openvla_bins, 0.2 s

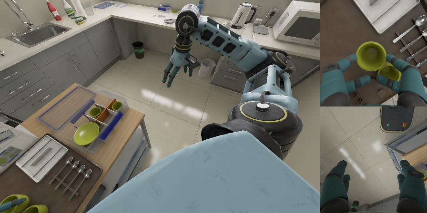R 85 -141 511, 0 56 83, -83 46 -31, 112, tips 19 -66 131, 19 66 131, -19 66 131, -19 -66 131. L -509 358 358, -9 39 92, 91 -34 23, 58, tips 18 32 131, 19 -42 131, -19 -13 105, -19 13 106. Base. Camera 578, 0 -56 -83

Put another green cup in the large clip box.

128 128 128 128 128 128 255 128 128 128 128 128 128 128 128 128 128 128 128 131 104 107 128 128 128 99 128 128 128 128 128 128 128 128 128 128 128 128 128 128 128
